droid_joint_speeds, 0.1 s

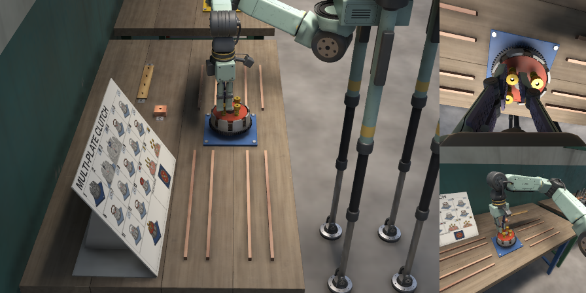R joints 22 108 -74 112 -68 98 -98, 565 260 115, 0 0 -100, 20 -98 0, 16. Torso joints 583. Base. Camera 535 1714 1052, 2 -80 -60, -100 -2 -1

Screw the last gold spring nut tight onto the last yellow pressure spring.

[0.03, 0.25, -0.14, -0.03, 0.17, -0.21, 2.11, 0.94, -0.007, 0.000, 0.000, 0.00]
